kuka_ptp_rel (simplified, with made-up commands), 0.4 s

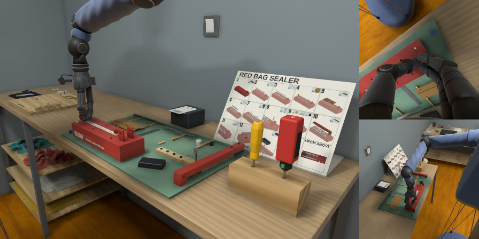R joints 73 6 -103 103 -80 -19 123, 534 152 96, -1 0 -100, 43 90 -1, 0, tips 0 -12 175, 15 4 176, -15 9 177. Torso joints 899. Camera 260 -917 406, 54 79 -30, 82 -57 0

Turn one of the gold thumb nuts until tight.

PTP_REL {A1 0.86, A2 -0.19, A3 -1.12, A4 0.42, A5 1.20, A6 0.31, A7 26.99}
SET_thumb({thumb_x 0.0, thumb_y -2.5, thumb_z 1.6})
SET_index({index_x 0.0, index_y 2.9, index_z 0.2})
SET_middle({middle_x 0.0, middle_y 2.5, middle_z 0.1})
